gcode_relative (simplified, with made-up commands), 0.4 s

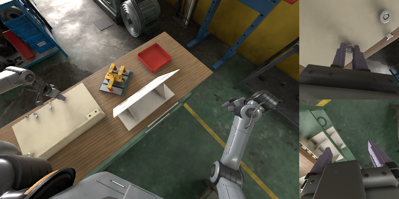R 542 -360 126, 0 0 -100, -74 -67 0, 94. L 263 706 39, 0 0 -100, -11 99 0, 22. Base. Camera 212 20 777, 34 13 -93, 37 -93 0

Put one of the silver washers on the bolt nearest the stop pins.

T2 G91 G1 X53.3 Y-47.6 Z17.6 A0.0 B0.0 C0.0 S0.0
